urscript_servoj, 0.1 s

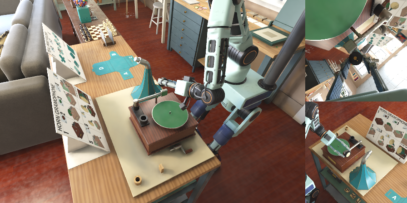R joints 2 33 34 131 -74 91 13, 395 -82 214, 18 -91 -38, 90 0 43, 48. Torso joints 341. Base. Camera 767 506 794, -32 -62 -72, -90 44 1
servoj([0.0326, 0.5808, 0.5992, 2.2796, -1.2864, 1.5808, 0.2213])
rq_move(166)
set_torso([0.341])
set_base([0.000, 0.000, 0.0000])

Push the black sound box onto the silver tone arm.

servoj([0.0267, 0.6051, 0.5919, 2.2652, -1.2911, 1.5845, 0.2179])
rq_move(183)
